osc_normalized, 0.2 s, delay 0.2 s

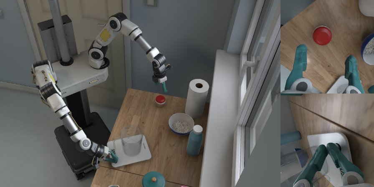R 688 -44 44, 50 64 -59, -16 -60 -79, 0. L 457 394 162, 12 7 -99, 99 -5 12, 72. Camera 1492 -376 1464, -59 35 -73, 51 86 0

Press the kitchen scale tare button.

[-0.051, -0.173, 0.159, -0.004, -0.001, -0.003, -0.08, -0.003, 0.000, 0.001, 0.000, 0.000, 0.000, -1.00]
